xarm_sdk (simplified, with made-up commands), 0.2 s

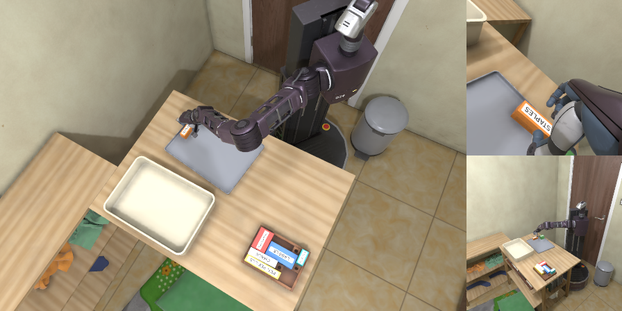R -90 -604 877, -1 -4 -100, -79 -61 3, 25, tips 13 14 90, 13 66 91, 5 36 62, -9 34 55, -18 33 50. Base. Camera 624 -607 2148, -37 9 -92, 40 92 -7
arm.set_servo_cartesian([-90.3, -603.9, 877.1, 178.4, -1.5, -52.6])
arm.set_gripper_position(261)
arm.move_thumb(13.4, 13.6, 90.4)
arm.move_index(13.3, 65.7, 91.1)
arm.move_middle(5.1, 36.1, 62.3)
arm.move_ring(-8.6, 33.9, 55.2)
arm.move_little(-17.9, 32.6, 49.6)
base.move(0.0, 0.0, 0.0)

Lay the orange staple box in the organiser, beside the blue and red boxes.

arm.set_servo_cartesian([-110.0, -606.0, 854.4, 180.4, 0.1, -55.6])
arm.set_gripper_position(262)
arm.move_thumb(13.4, 13.3, 90.4)
arm.move_index(13.3, 64.9, 91.2)
arm.move_middle(5.1, 35.9, 62.9)
arm.move_ring(-8.7, 34.0, 55.2)
arm.move_little(-17.7, 32.5, 49.4)
base.move(-0.1, 0.0, 0.0)
